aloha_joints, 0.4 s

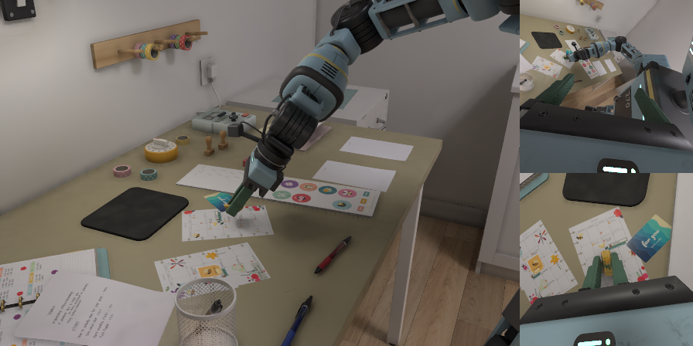R joints 69 62 -86 101 27 -55 -96, 505 -396 38, 53 -18 -83, -33 -94 0, 18. L joints 95 35 -31 105 -56 86 6, 387 92 581, -18 -87 -45, -91 -2 41, 110. Torso joints 470. Camera 718 470 527, -27 -87 -42, -95 30 0
[1.661, 0.606, -0.535, 1.832, -0.975, 1.498, 0.101, 1.00, 1.202, 1.079, -1.496, 1.771, 0.464, -0.954, -1.682, 0.17, 0.470]

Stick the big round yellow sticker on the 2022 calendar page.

[1.659, 0.606, -0.535, 1.831, -0.975, 1.498, 0.100, 1.00, 1.197, 1.043, -1.497, 1.701, 0.463, -0.906, -1.703, 0.17, 0.470]
